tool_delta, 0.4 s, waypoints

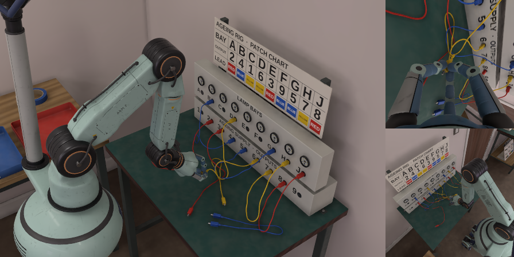R 32 1243 1302, 58 70 41, 81 -46 -36, 5, tips 0 -14 146, 3 2 144, -12 7 145. Base. Camera 2090, 0 63 78, 100 0 0

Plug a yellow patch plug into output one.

R580423512467494493495t499508496i497499498m506492496 B500500500
